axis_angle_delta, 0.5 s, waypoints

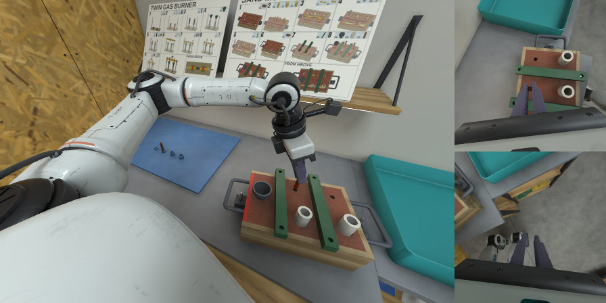R 330 -300 198, 0 1 -100, -26 -97 -1, 20. L 495 122 152, 29 -29 -91, -71 -70 0, 11. Base. Head 45 38. Camera 132 61 478, 56 55 -61, 70 -71 0

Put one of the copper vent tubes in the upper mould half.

left position: -0.2 -0.1 -0.6; gripper: 0.0
base: 0.0 0.0 0.0
